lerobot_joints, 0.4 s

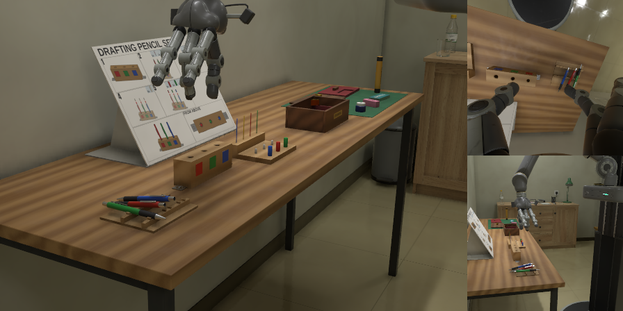R joints 47 45 15 110 -13 37 -115, 481 -237 213, 1 18 -98, 29 94 18, 89, tips 0 -63 176, 30 125 157, 0 49 178, -30 125 157. Torso joints 960. Base. Camera 361 893 417, 5 -96 -29, -100 -5 1
{"j1.pos": 47.3, "j2.pos": 44.8, "j3.pos": 15.5, "j4.pos": 109.8, "j5.pos": -13.4, "j6.pos": 37.1, "j7.pos": -114.7, "grip.pos": 58, "thumb_x.pos": 0.0, "thumb_y.pos": -63.4, "thumb_z.pos": 175.8, "index_x.pos": 30.3, "index_y.pos": 124.6, "index_z.pos": 157.1, "middle_x.pos": 0.0, "middle_y.pos": 48.6, "middle_z.pos": 178.0, "ring_x.pos": -30.3, "ring_y.pos": 124.6, "ring_z.pos": 157.1, "t1.pos": 960.5, "forward.pos": 0.0, "left.pos": 0.0, "turn_left.pos": 0.0}

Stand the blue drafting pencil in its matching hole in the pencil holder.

{"j1.pos": 40.9, "j2.pos": 57.3, "j3.pos": 16.7, "j4.pos": 104.6, "j5.pos": -6.9, "j6.pos": 29.6, "j7.pos": -103.6, "grip.pos": 37, "thumb_x.pos": 0.0, "thumb_y.pos": -48.5, "thumb_z.pos": 175.9, "index_x.pos": 30.3, "index_y.pos": 125.2, "index_z.pos": 156.8, "middle_x.pos": 0.0, "middle_y.pos": 29.4, "middle_z.pos": 178.1, "ring_x.pos": -30.3, "ring_y.pos": 125.2, "ring_z.pos": 156.8, "t1.pos": 960.5, "forward.pos": 0.1, "left.pos": 0.0, "turn_left.pos": 0.0}
